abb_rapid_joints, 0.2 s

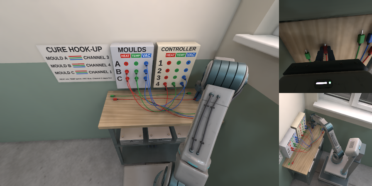R joints 30 33 -7 85 9 66 51, 527 -299 16, -1 10 -100, -100 1 1, 13. Torso joints 319. Base. Camera 9 145 539, 75 -4 -65, -6 -100 0
MoveAbsJ [29.6,33.1,-7.1,84.6,8.9,66.2,50.8], vmax, fine, tool0;
g_MoveTo 12.8;
Set_torso [318.6];
Set_base [0.0,0.0,0.0];

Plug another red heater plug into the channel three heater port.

MoveAbsJ [30.4,28.5,-7.6,91.0,8.6,64.6,49.1], vmax, fine, tool0;
g_MoveTo 0.0;
Set_base [0.2,0.0,0.0];
